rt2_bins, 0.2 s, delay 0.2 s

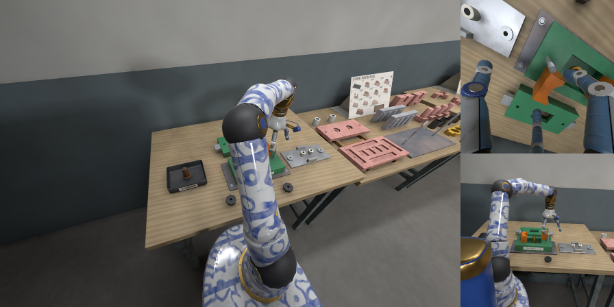R 480 -227 124, 0 1 -100, 1 100 1, 115, tips 0 -86 146, 48 28 147, -48 28 147. Base. Head -18 46. Camera 17 127 604, 66 -21 -72, -31 -95 0

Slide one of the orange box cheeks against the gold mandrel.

0 128 128 125 128 128 128 48 128 128 128 128 128 128 128 128 128 128 128 128 128 128
